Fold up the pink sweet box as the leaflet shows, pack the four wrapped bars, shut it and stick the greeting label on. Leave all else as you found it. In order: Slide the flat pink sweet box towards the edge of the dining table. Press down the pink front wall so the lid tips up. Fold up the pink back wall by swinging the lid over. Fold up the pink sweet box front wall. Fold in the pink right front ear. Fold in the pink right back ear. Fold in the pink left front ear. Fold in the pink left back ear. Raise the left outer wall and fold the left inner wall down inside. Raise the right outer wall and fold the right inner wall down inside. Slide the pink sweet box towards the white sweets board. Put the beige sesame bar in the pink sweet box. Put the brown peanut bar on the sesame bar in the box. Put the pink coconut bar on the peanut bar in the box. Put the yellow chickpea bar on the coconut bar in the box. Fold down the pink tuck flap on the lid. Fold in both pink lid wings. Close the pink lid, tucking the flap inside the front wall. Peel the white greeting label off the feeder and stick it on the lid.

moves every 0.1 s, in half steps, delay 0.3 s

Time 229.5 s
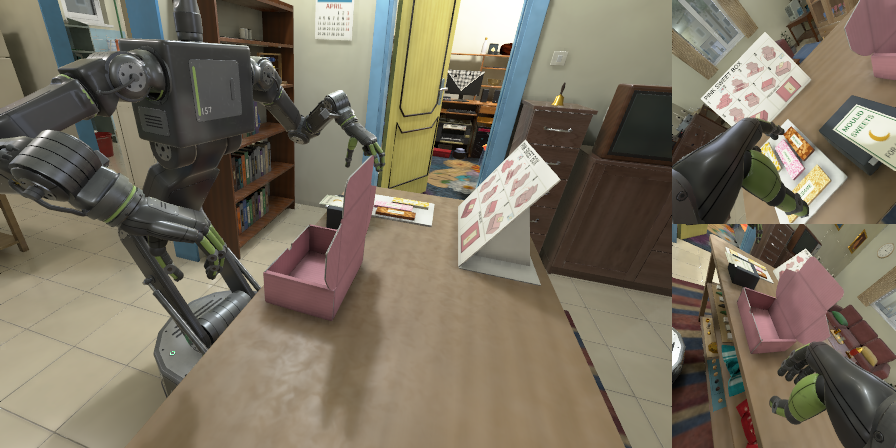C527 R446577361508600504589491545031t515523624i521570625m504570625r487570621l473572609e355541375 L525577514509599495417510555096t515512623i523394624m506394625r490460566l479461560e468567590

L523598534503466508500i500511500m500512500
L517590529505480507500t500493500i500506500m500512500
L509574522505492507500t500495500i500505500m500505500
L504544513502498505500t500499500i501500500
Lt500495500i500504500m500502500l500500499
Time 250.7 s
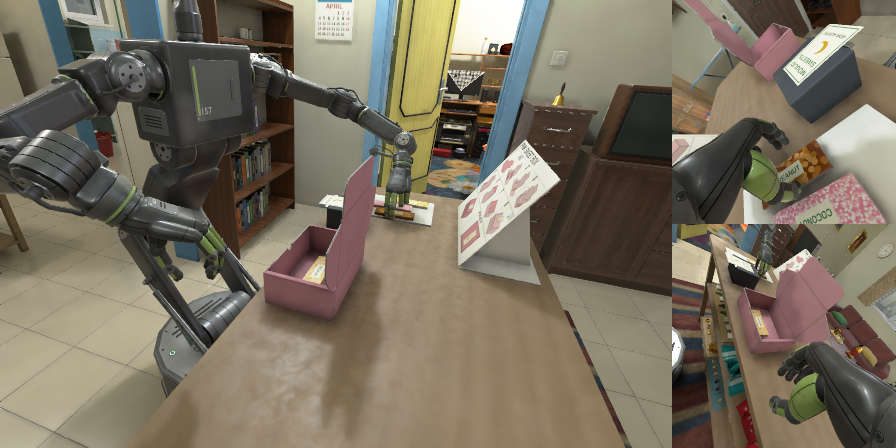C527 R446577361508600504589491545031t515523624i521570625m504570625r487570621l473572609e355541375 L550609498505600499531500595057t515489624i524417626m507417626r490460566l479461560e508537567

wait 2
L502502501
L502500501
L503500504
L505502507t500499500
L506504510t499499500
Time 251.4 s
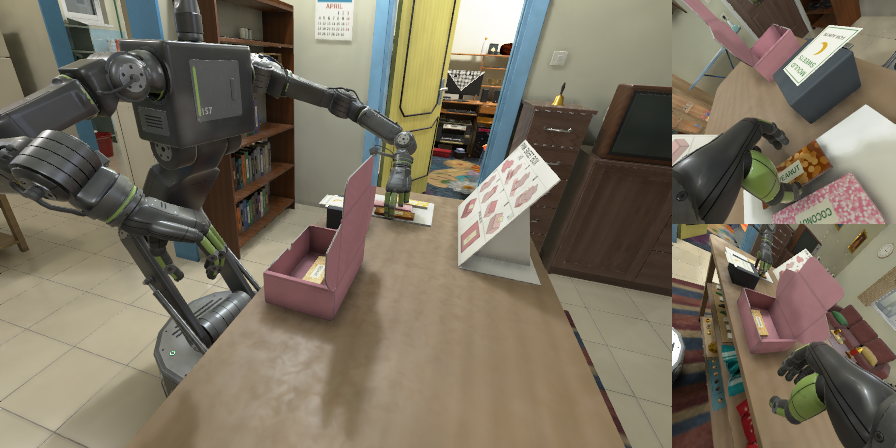C527 R446577361508600504589491545031t515523624i521570625m504570625r487570621l473572609e355541375 L550608498505600499531500595058t516490624i524417626m507417626r490460566l479461560e508536568

L505508507
L505512503
L503514499
L502512496
L502510496
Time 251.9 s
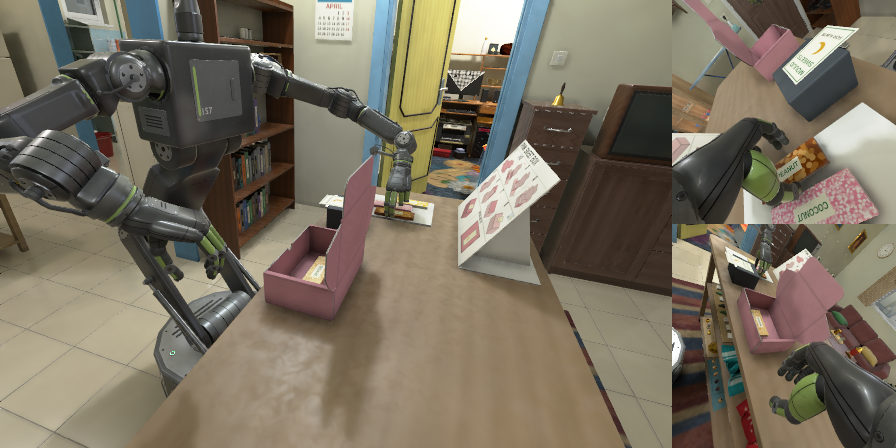C527 R446577361508600504589491545031t515523624i521570625m504570625r487570621l473572609e355541375 L550609500505600498531500595058t515490624i524417626m507417626r490460566l479461560e508536569

L503510499
L503512499
L501510498
L502504501
hold
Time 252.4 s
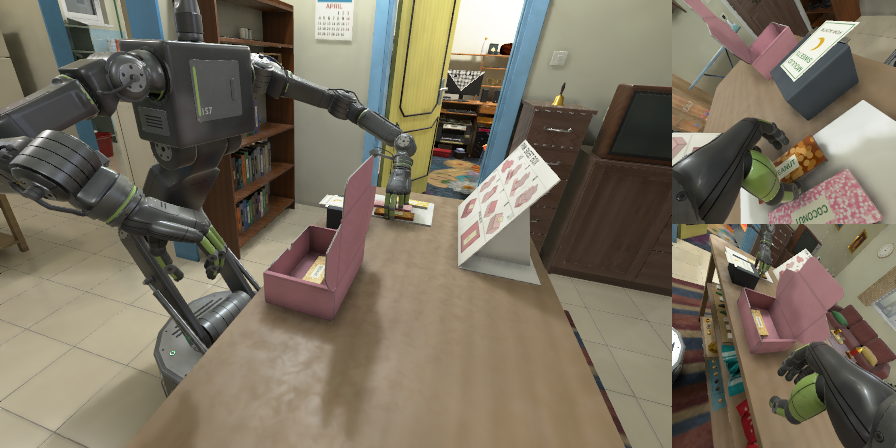C527 R446577361508600504589491545031t515523624i521570625m504570625r487570621l473572609e355541375 L550611499505600498531500595057t515489624i524417626m507417626r490460566l479461560e508537568

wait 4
Lt501498501i500501500m500502500
Lt500487500i500512500m500512500
L504502502t500488500m500512500
Lt500489500i500512500m500512500
Lt501500499i500501499m499501499
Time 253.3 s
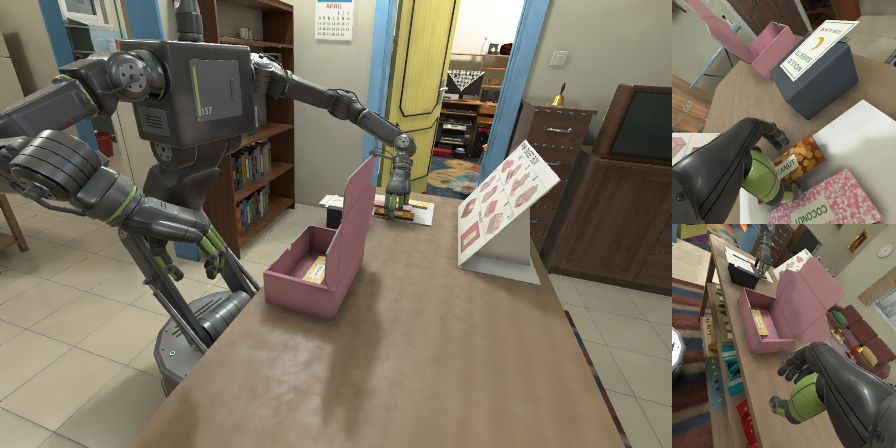C527 R446577361508600504589491545031t515523624i521570625m504570625r487570621l473572609e355541375 L550611499505600498531500595057t515490624i524417626m507417626r490460566l479461560e508538568

L504504502t501494499i499502499m499502499r500500499l500500499
Lt501487498i499504499m499503498r500500497l500500497
Lt501485498i499506499m500505498l501500497
Lt501487498m500506498r500500497
Lt501487498i499508499m500507498r500500497l501499497
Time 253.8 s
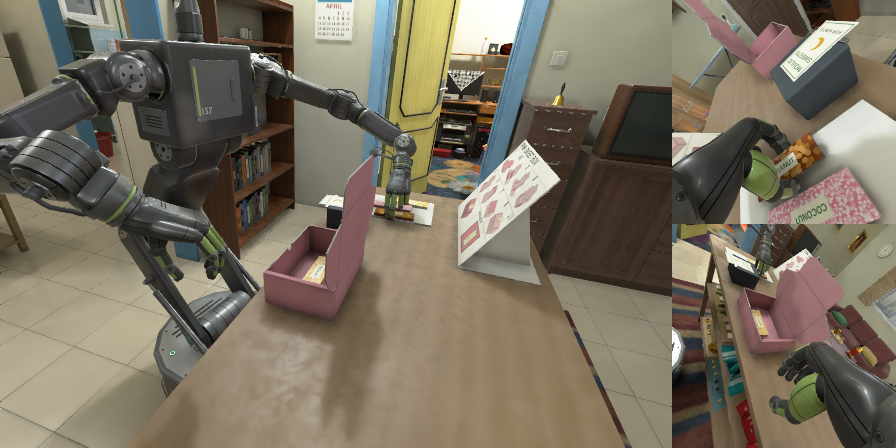C527 R446577361508600504589491545031t515523624i521570625m504570625r487570621l473572609e355541375 L550610499505600498531500595042t515484624i524426625m506427626r490460566l479461559e508538568

hold
Lr499500497l500500498
Li500508499r499500497l500500498
L502500501
L503484499t500486498r500499497l500499498
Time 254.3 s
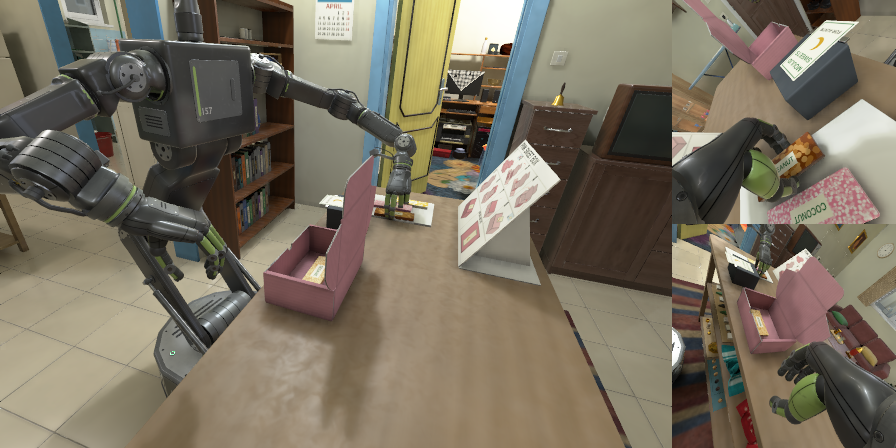C527 R446577361508600504589491545031t515523624i521570625m504570625r487570621l473572609e355541375 L550611499505600498531500595040t515482624i523426625m506427625r491460562l480460555e507538568

L499458497500498500500
L488408496496490500500
L471372494493482501500r500499499l500499499
L459406479493470501500e483450556
L452468462495462502500e490460533
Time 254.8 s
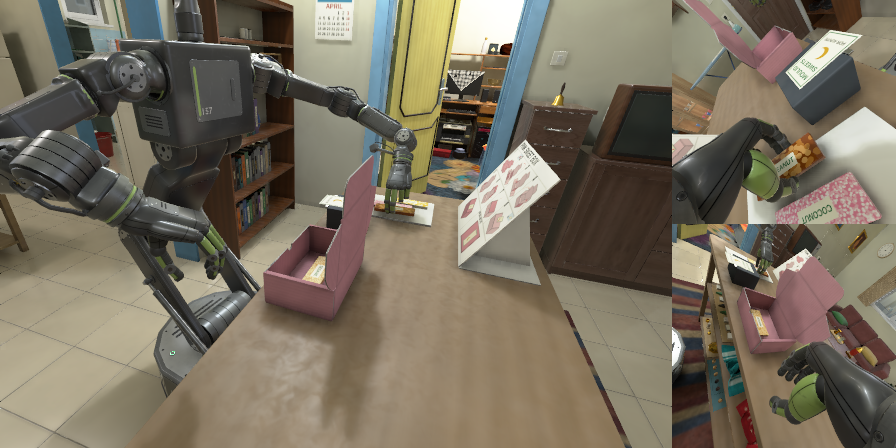C527 R446577361508600504589491545031t515523624i521570625m504570625r487570621l473572609e355541375 L549604499505600498530500595040t514482625i524427626m506427625r490459557l479459552e507536569

L449502454496458504500t502486498r500499499e493478519
L450504452496456503500e497484510
L448502451495458502500e501494498
L448500442495460502500e506510488
L451500433496460500500e514524467
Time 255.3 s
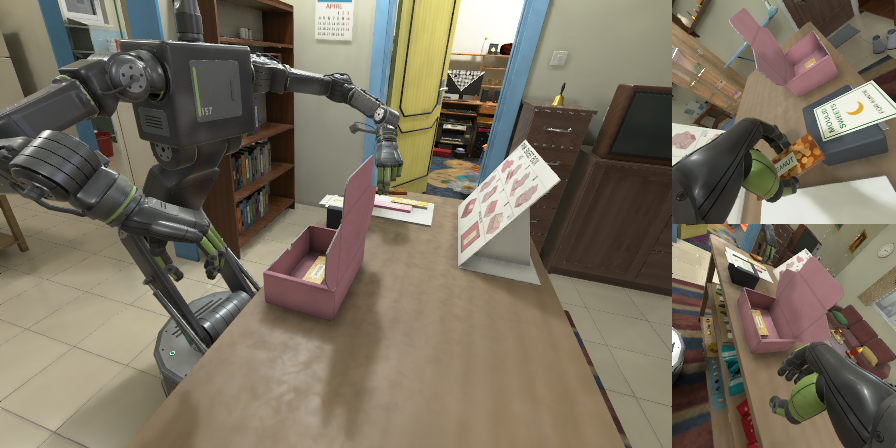C527 R446577361508600504589491545031t515523624i521570625m504570625r487570621l473572609e355541375 L537587490506600495499505600040t514482625i524427626m506427625r490458556l478459551e504525581

L450504430498460499500
L443500417498456499500
L434502404497448501500
L425500392496440500500
L417500384496436498500
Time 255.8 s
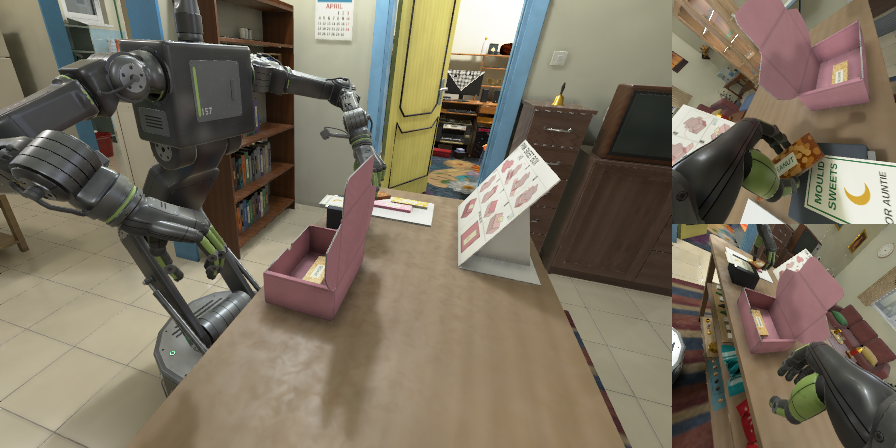C527 R446577361508600504589491545031t515523624i521570625m504570625r487570621l473572609e355541375 L523587473508600495463507593040t514482625i524427626m506427625r490458556l478459551e507528575

L426502377498436499500e488554294
L443504373501444503500e466532297
L458506371502450505500e447516312
L465508370504452506500e429504323
L468518385505462507500e430478350
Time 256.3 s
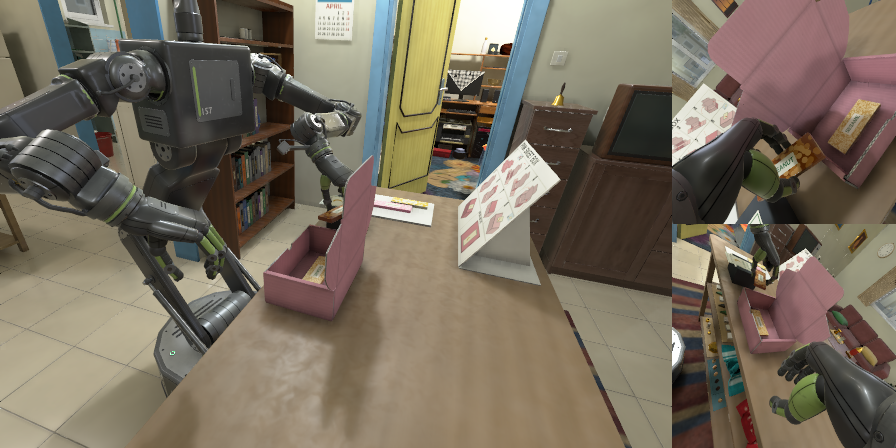C527 R446577361508600504589491545031t515523624i521570625m504570625r487570621l473572609e355541375 L503587442510599498421509560040t514482625i524427626m506427625r490458556l478459551e510545535

L473540412506482510500e445470396
L487558446502496510500e460492442
L497562479
L504560497499500502500
L504558502
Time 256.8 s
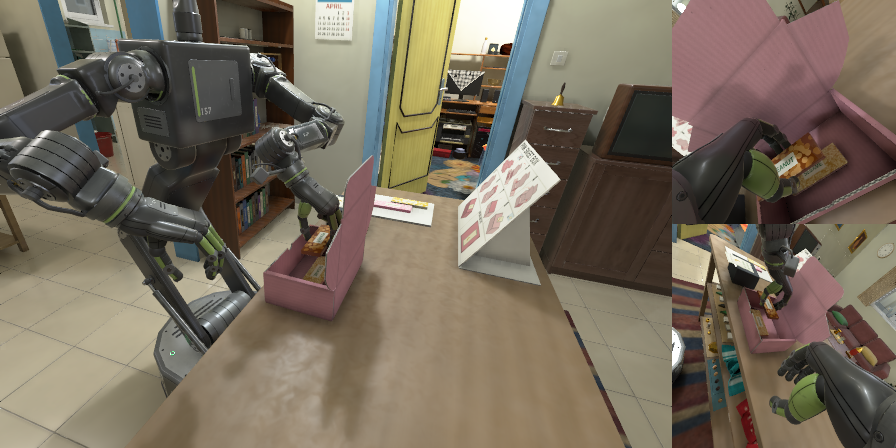C527 R446577361508600504589491545031t515523624i521570625m504570625r487570621l473572609e355541375 L494592413503600505406501533040t514482625i524427626m506427625r490458556l478459551e495543494

L504552502
L504538502
L504524502
hold
hold
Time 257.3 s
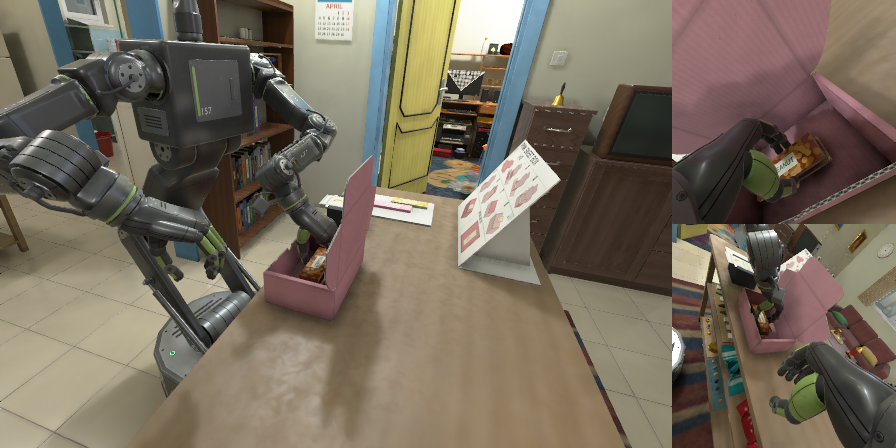C527 R446577361508600504589491545031t515523624i521570625m504570625r487570621l473572609e355541375 L494606412502600505406500533040t514482625i524427626m506427625r490458556l478459551e490549492

hold
Lt501492499i499504499m500503499
Lt500499500i500501500m500501500
Lt500502500i500498500m500498500
Lt500504500i500496500m500496500
Lt500508500i500490500m500491500r500501502l500501501
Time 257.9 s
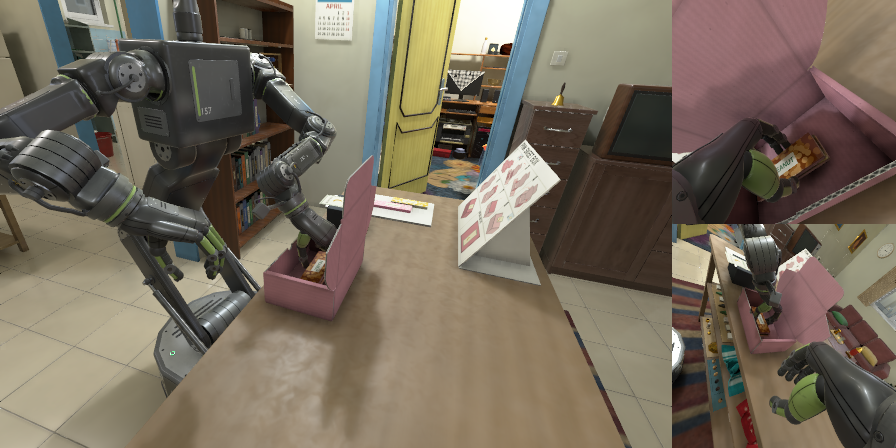C527 R446577361508600504589491545031t515523624i521570625m504570625r487570621l473572609e355541375 L494608412502600504406500533041t514483625i524426626m506427625r490458556l478459551e490550493

Lt501506500i500492500r500501504l500501503
L502504501t501503500l500501503
Li500499500r500501506l501501505
L502492501t500499500l500500503
L502468501r500501505l500500503
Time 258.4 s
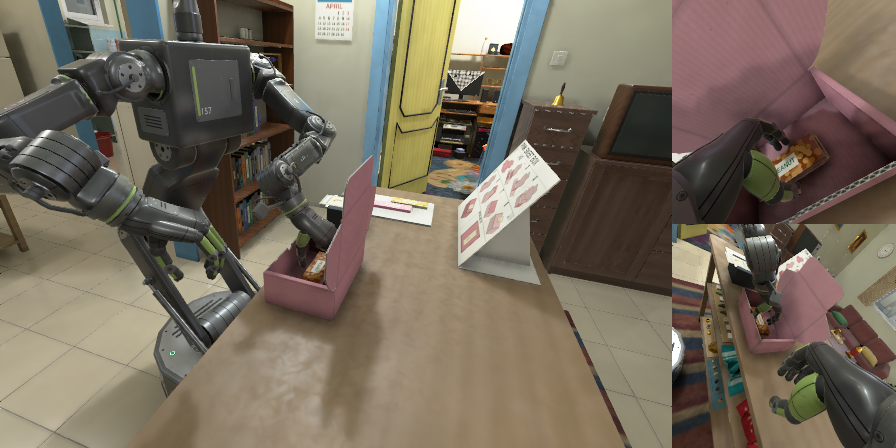C527 R446577361508600504589491545031t515523624i521570625m504570625r487570621l473572609e355541375 L494608412502600504406500533056t514490625i524418626m506419625r490459558l478459552e490550493

L504450502r500500502
L504444500r500500502l500500502
L504440506501500498500l501501502
L507432517499500493500e521464502
L516444544496508489500e545458530
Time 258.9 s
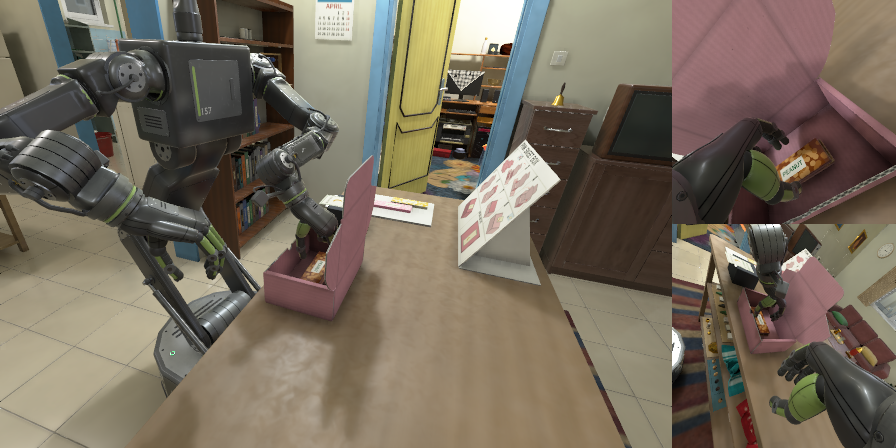C527 R446577361508600504589491545031t515523624i521570625m504570625r487570621l473572609e355541375 L494602412502600504406500533057t515489625i524417626m506417625r490460565l478460557e491548493

L527470588496522491500e569474584
L534494623498534495500e576488628
L537502635498538495500e563500651
L544502634497542496500e549492668
L559504635500548500500e533474687
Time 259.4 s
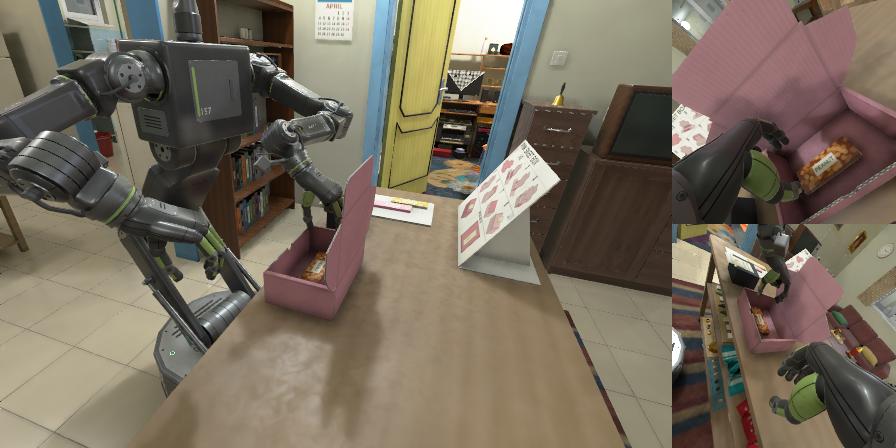C527 R446577361508600504589491545031t515523624i521570625m504570625r487570621l473572609e355541375 L498587425509600501410508543057t515489625i524417626m506417625r490460566l479461559e502540502

L573504635502552501500e511454699
L576506637504554502500e486442697
L571504630504552502500e465440671
L566504617504548502500e457442633
L561504605502542501500
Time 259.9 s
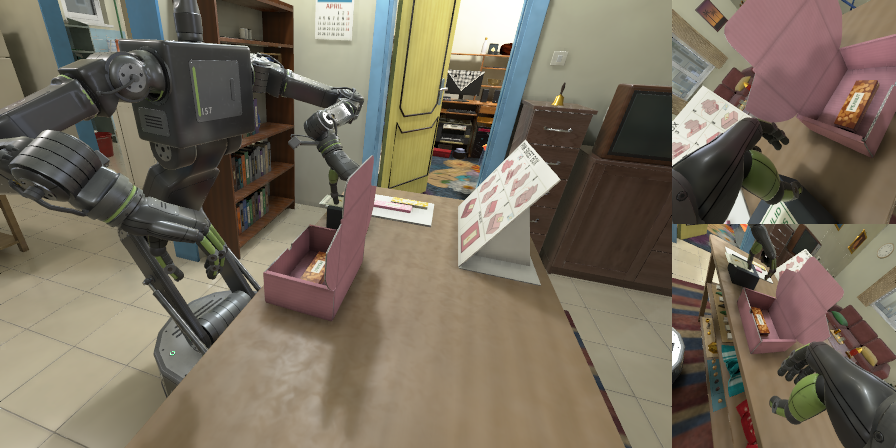C527 R446577361508600504589491545031t515523624i521570625m504570625r487570621l473572609e355541375 L511587461510599497436509576057t515489625i524417626m506417625r490460566l479461559e513535551

L556504593502538501500
L550504583502534501500
L548504578502532501500
L547508575502532501500
L547522566502536501500
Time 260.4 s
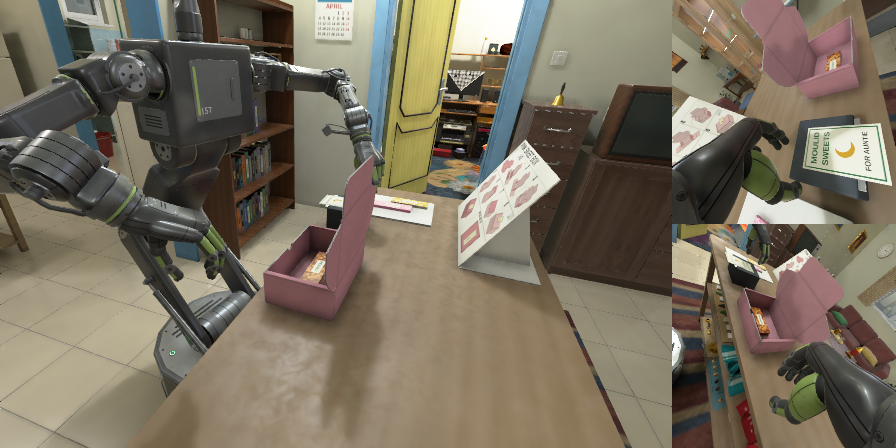C527 R446577361508600504589491545031t515523624i521570625m504570625r487570621l473572609e355541375 L526587490507600495471507595057t515489625i524417626m506417625r490460566l479461559e502521585

L547536557504540502500
L551544555504546500500
L556548558504552500500
L553556547505546498500
L544564524508532497500
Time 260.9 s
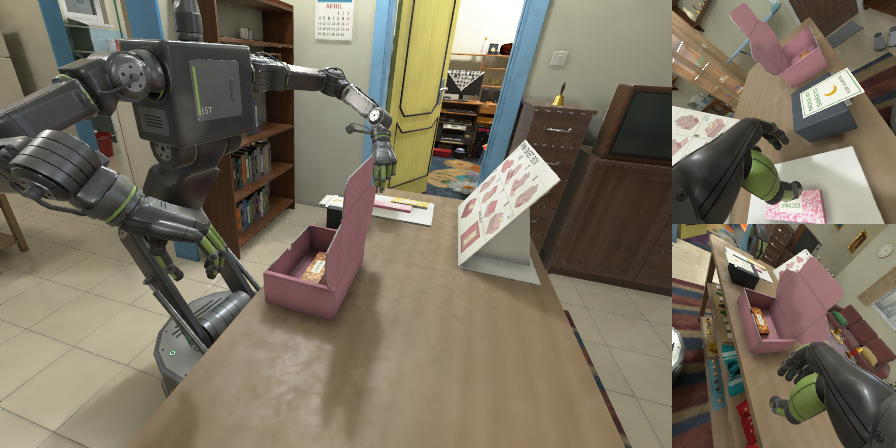C527 R446577361508600504589491545031t515523624i521570625m504570625r487570621l473572609e355541375 L538592508505600495503505600057t515489625i524417626m506417625r490460566l479461559e497520591

L528552507508518497500
L513526502
L505508503
L504504502500500500500
hold
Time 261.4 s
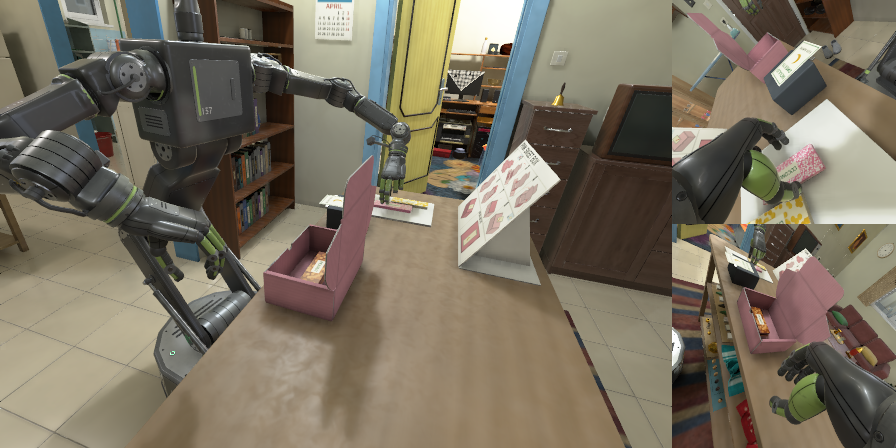C527 R446577361508600504589491545031t515523624i521570625m504570625r487570621l473572609e355541375 L548605516504600499533500595057t515489625i524417626m506417625r490460566l479461559e504528580

hold
L502506501
L502512501
L502516501
L502516501498498499500
L502516501
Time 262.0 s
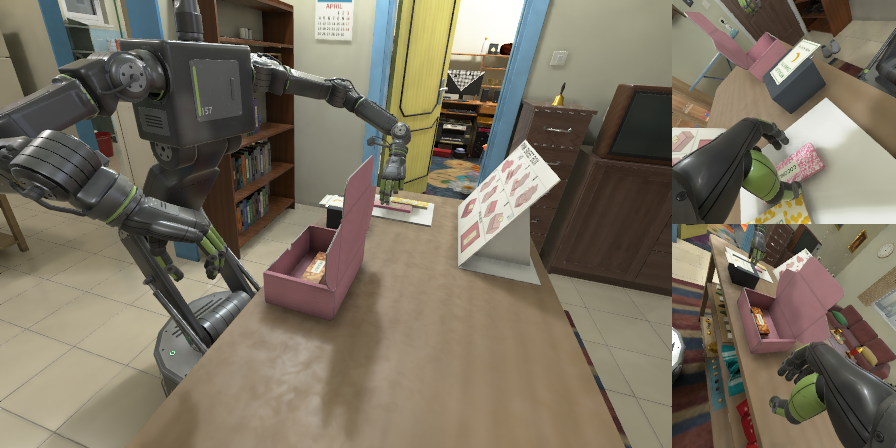C527 R446577361508600504589491545031t515523624i521570625m504570625r487570621l473572609e355541375 L548605516505600499533500594057t515489625i524417626m506417625r490460566l479461559e504529580

L502516501
L503514499
L503514499
L502516501
L504516502
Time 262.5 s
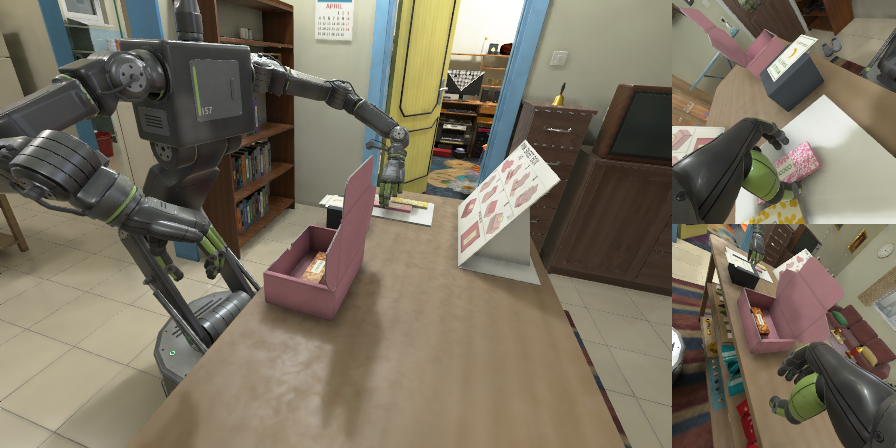C527 R446577361508600504589491545031t515523624i521570625m504570625r487570621l473572609e355541375 L548608516505600498532500595057t515489625i524417626m506417625r490460566l479461559e504530580

L504516502
L502504501
Li499501500
hold
hold
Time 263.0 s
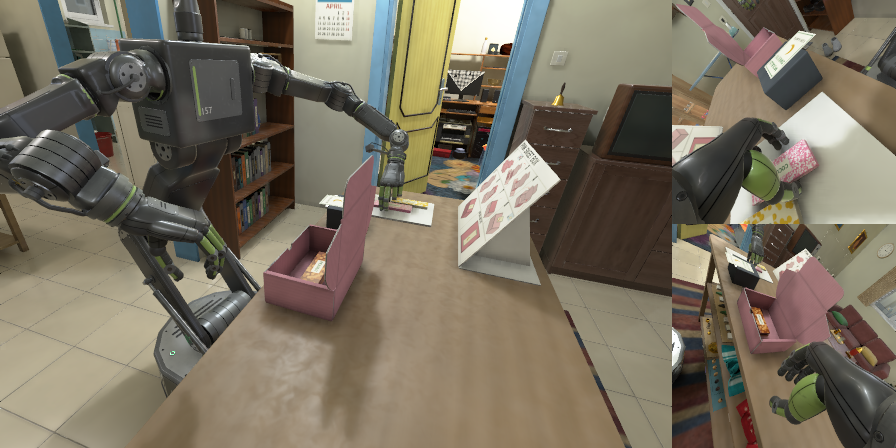C527 R446577361508600504589491545031t515523624i521570625m504570625r487570621l473572609e355541375 L548610516505600498532501595057t515489625i524417626m506417625r490460566l479461559e504532579

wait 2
Lt500496500i500504500m500505500
L504504500t500489500i500511500m500512500
Lt500489500i500511500m500512500
Lt500489500i500512500m500507500
Lt500499499i500502499m500501499
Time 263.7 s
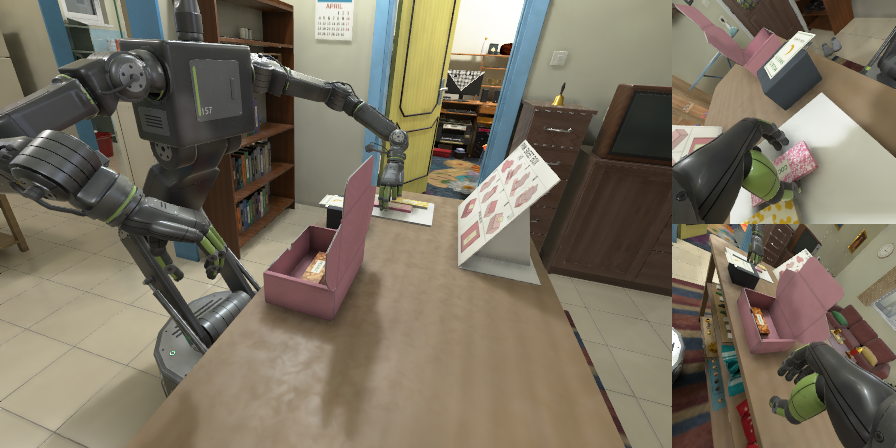C527 R446577361508600504589491545031t515523624i521570625m504570625r487570621l473572609e355541375 L548610516505600498532500595053t515487625i523419626m506420625r490460566l479461559e504532579

Lt501494499i500503499m500503499r500500499l500500499
Lt501488497i499504498m500505498r500500497l500500497
Lt501485497i499506499m500506498
Lr500500497l501500497
Li500508499m499507498r500500497l501499498
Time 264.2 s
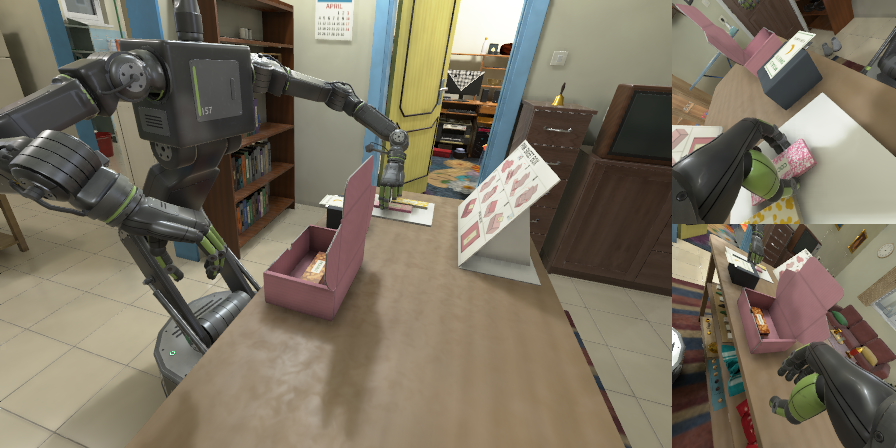C527 R446577361508600504589491545031t515523624i521570625m504570625r487570621l473572609e355541375 L548610516505600498532500595042t515483625i524426625m507427625r490460566l479461559e504532579

Lt501487498l501499498
Lr500500497l500500498
hold
Li499507499r499500497l500500498
hold
hold
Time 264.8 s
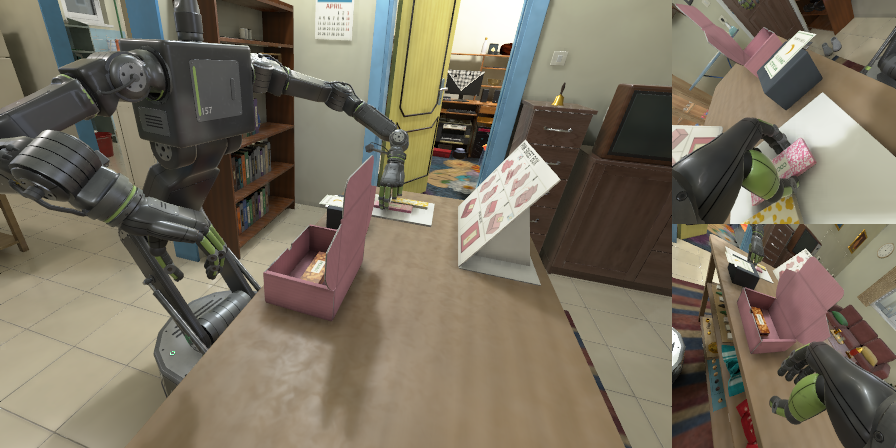C527 R446577361508600504589491545031t515523624i521570625m504570625r487570621l473572609e355541375 L548610516505600498532500595040t515482624i524426625m506427625r491460560l479460554e504532579

L504504502r500499499l500499499
hold
L504506502
L504506502r500499499l500499499
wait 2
L502488501r500499499
L499466502
L488446496497492501500
L472438488494482504500
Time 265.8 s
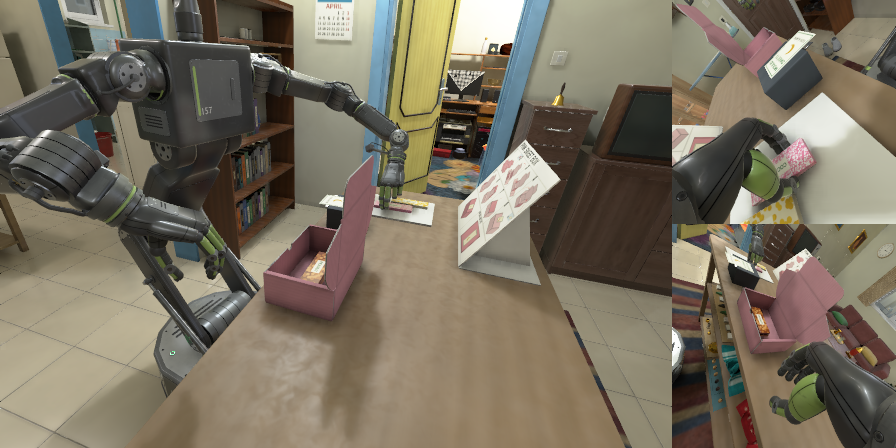C527 R446577361508600504589491545031t515523624i521570625m504570625r487570621l473572609e355541375 L548610516505600498532500595040t515482624i524426625m506427625r490459557l478458551e504532579

L460440468494466504500
L452450449495454502500
L449458441496452500500
L453462443495456502500e488472519
L456472440495460502500e501478503
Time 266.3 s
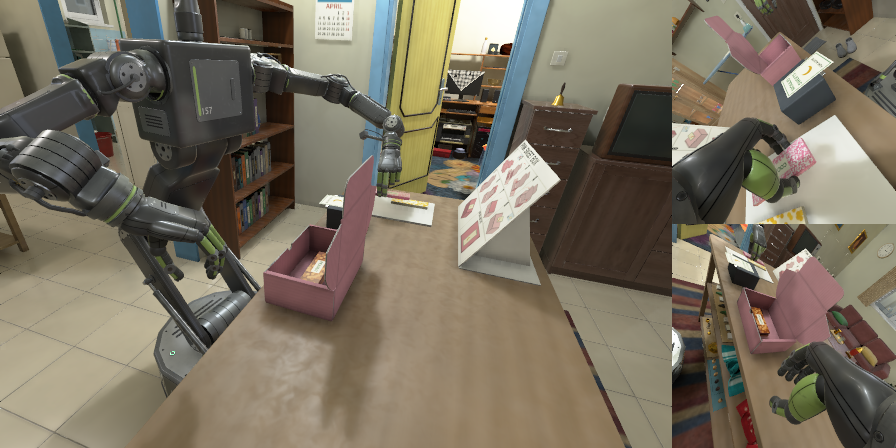C527 R446577361508600504589491545031t515523624i521570625m504570625r487570621l473572609e355541375 L542597513504600496519503598040t515482624i524426625m506427625r490458556l478458551e499525587

L458488432496466500500e515492483
L459502426497468501500e523520469
L459504421497468501500e524546456
L452504409498462499500e531566435
L445502391498454499500e541574402
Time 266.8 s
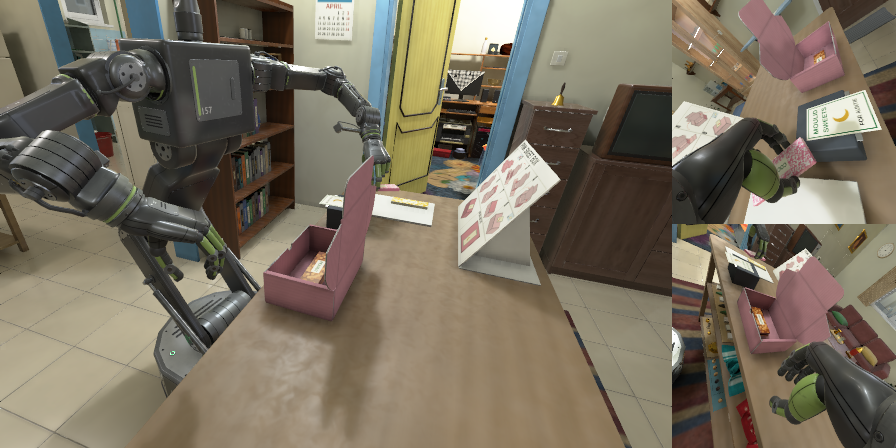C527 R446577361508600504589491545031t515523624i521570625m504570625r487570621l473572609e355541375 L531588498507600495483506598040t515482624i524426625m506427625r490458556l478458551e498520590

L441500378496448498500e544576365
L438498370496446498500e535574329
L435500368496444498500e516568304
L433502367496444498500e491558292
L442504367499450502500e474528294
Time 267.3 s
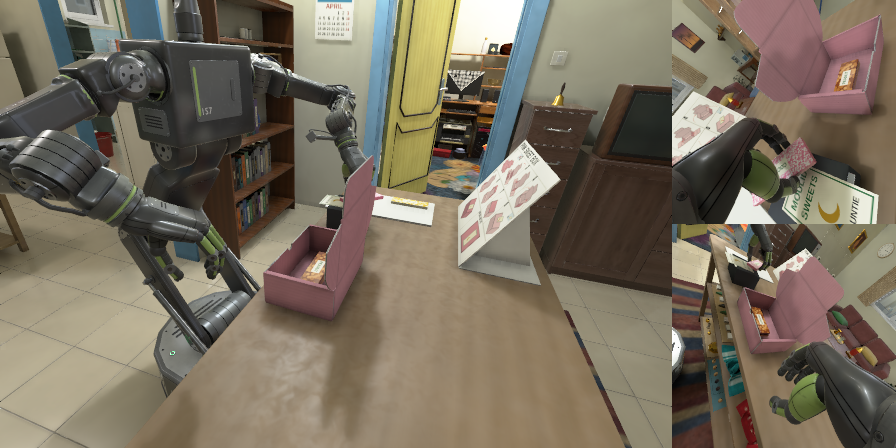C527 R446577361508600504589491545031t515523624i521570625m504570625r487570621l473572609e355541375 L515588469509600497447508584040t515482624i524426625m506427625r490458556l478458551e508536568

L457504368503456504500e457506310
L468506369504460504500e437498327
L468508369504462506500e426476337
L472526392504474509500e438456370
L479548422504490511500e448470413
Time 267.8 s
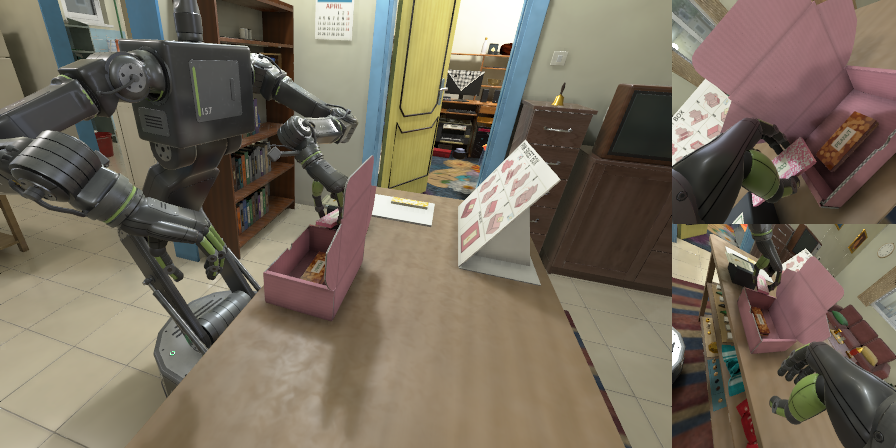C527 R446577361508600504589491545031t515523624i521570625m504570625r487570621l473572609e355541375 L500588434510600500414509550040t515482624i524426625m506427625r490458556l478458551e505548517

L492570458502498510500e459504457
L501580485e468530484
L504568500e477536497
L504544502t500486498r499499500
L504520502
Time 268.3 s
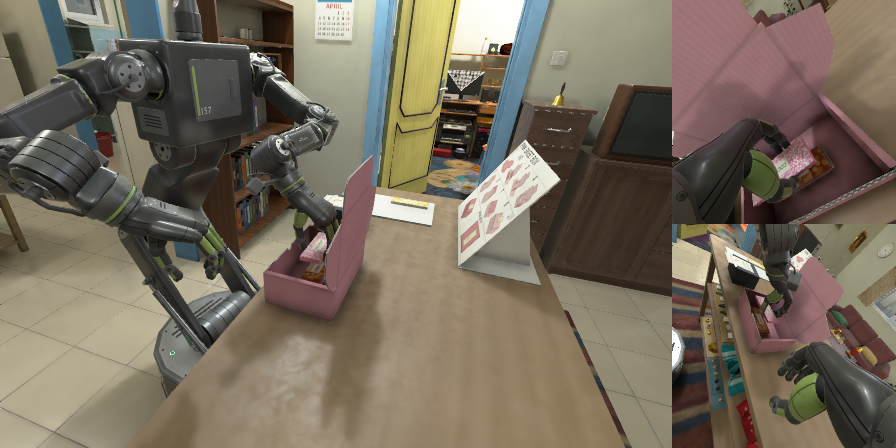C527 R446577361508600504589491545031t515523624i521570625m504570625r487570621l473572609e355540375 L493594409503600505406501533040t515482624i524426625m506427625r490458556l478458551e490543489

L504510502
hold
hold
Lt500488498m501506499
Lt500494499i500503499m500503499
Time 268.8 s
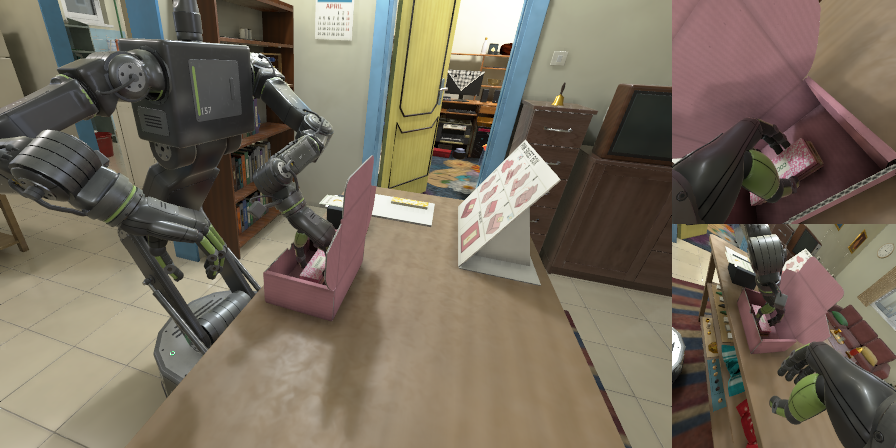C527 R446577361508600504589491545031t515523624i521570625m504570625r487570621l473572609e355540375 L493606408501600505406500533040t514482624i524426625m506427625r490457556l478458551e487549489

Lt500501500i500499500m500499500
Lt500502500i500497500m499497500
Lt500504500i500495500m500495500
Lt500507500i500492500m500491500r500502502l500501501
Lt501506500m500493500r500501504l501502505
Lt501503500m500496500r501503505l500501504
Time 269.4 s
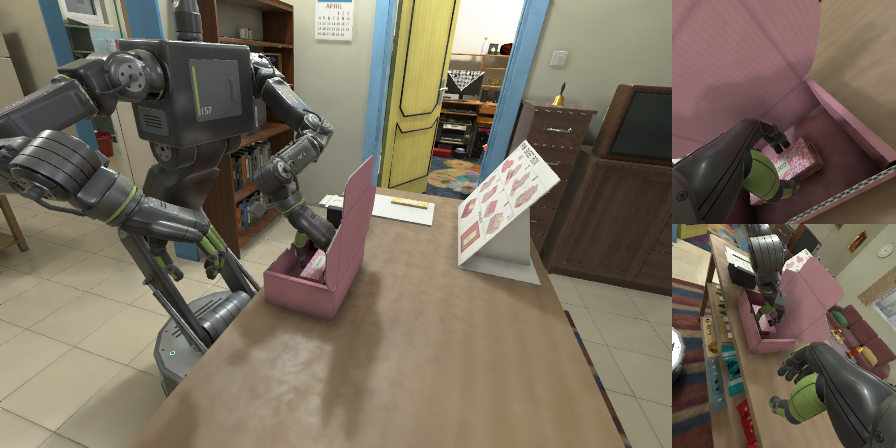C527 R446577361508600504589491545031t515523624i521570625m504570625r487570621l473572609e355541375 L493606408502600505406500533044t514484624i524425625m506425625r490457556l478458551e488549489

Lr500501506l500501503
L502474501l500500502
L504434502r500499503
L512416529500500496500t500499500r500500502l501500502
L525420566498500490500r500500502e560464546
